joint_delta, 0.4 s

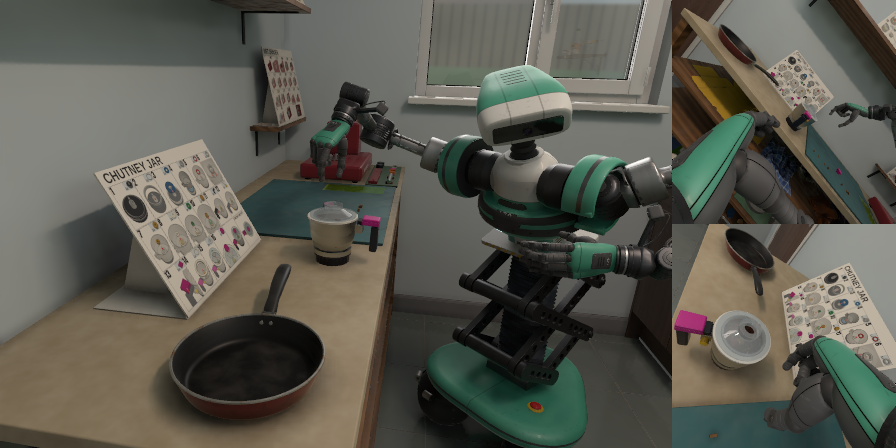R joints -40 123 90 95 92 -78 24, 620 -230 987, 1 -2 -100, 96 27 0, 36, tips 15 11 125, 15 83 125, 6 43 74, -10 40 66, -21 40 59. L joints 57 130 -68 139 38 53 129, 378 228 904, -5 -100 -4, -100 5 2, 96, tips 15 22 118, 21 -115 119, 4 -116 120, -13 -116 117, -28 -112 96. Torso joints 76. Base. Camera 1300 718 1244, -56 -76 -32, -81 59 3

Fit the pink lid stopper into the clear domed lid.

R546318495582545458402495t501502500i500497500m500501500r500499500l500499500 Lt500500500i501501500m500500500r500500500l500500500 B500500500
